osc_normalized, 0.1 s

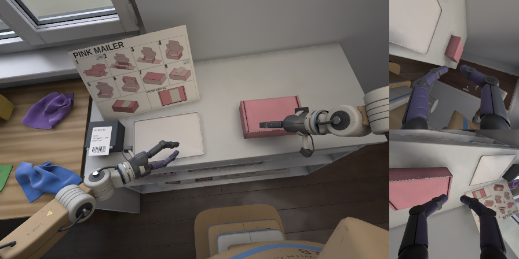R 438 -74 944, 40 42 -82, -11 91 41, 25, tips 0 -21 146, 0 20 146. L 404 229 912, 44 -83 -35, 36 -20 91, 23, tips 0 20 146, 0 -20 147. Base. Camera 182 132 1559, 40 4 -91, -9 -99 -8

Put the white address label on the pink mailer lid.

[0.000, 0.000, 0.000, 0.000, 0.000, 0.000, 0.61, 0.000, 0.000, 0.000, 0.000, 0.000, 0.000, 0.012, 0.006, 0.007, -0.015, -0.007, 0.014, 0.62, 0.000, 0.000, 0.000, 0.000, 0.000, 0.000, 0.000, 0.000, 0.000]
